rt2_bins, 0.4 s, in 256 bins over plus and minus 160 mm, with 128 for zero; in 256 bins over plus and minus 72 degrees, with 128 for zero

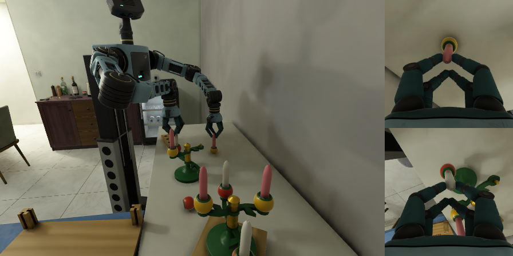R 315 -144 193, 7 -2 -100, 100 -3 7, 12, tips 18 -11 130, 19 17 131, -19 5 131, -19 -6 131. L 498 56 111, 4 -3 -100, -95 30 -4, 12, tips 19 11 130, 19 -17 130, -19 -5 131, -19 6 131. Base. Camera 584 -953 532, -20 92 -35, 98 20 -2

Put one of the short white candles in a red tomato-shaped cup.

0 128 129 127 128 128 128 255 128 128 128 128 128 128 128 128 128 128 128 128 128 128 128 128 128 128 255 128 128 128 128 128 128 128 128 128 128 128 128 128 128 128
